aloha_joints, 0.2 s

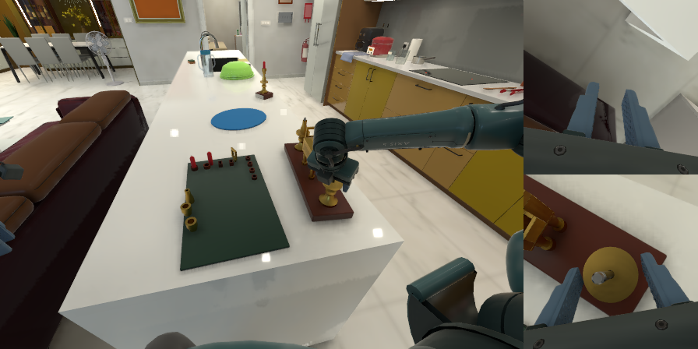R joints 112 64 -122 116 -114 87 116, 448 -387 110, 23 -44 -87, -89 -46 0, 63. L joints 101 53 -105 78 -83 85 -51, 530 361 121, 0 1 -100, -97 -25 0, 27. Torso joints 446. Base. Head -22 38. Camera 109 -32 486, 73 -29 -62, -37 -93 0
[1.761, 0.923, -1.839, 1.369, -1.442, 1.487, -0.892, 0.24, 1.956, 1.116, -2.133, 2.026, -1.997, 1.522, 2.026, 0.58, 0.446, 0.000, 0.000, 0.000, -0.383, 0.664]

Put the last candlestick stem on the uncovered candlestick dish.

[1.761, 0.923, -1.839, 1.369, -1.442, 1.487, -0.892, 0.24, 1.982, 1.094, -2.101, 2.051, -1.957, 1.567, 2.032, 0.58, 0.446, 0.000, 0.000, 0.000, -0.382, 0.664]
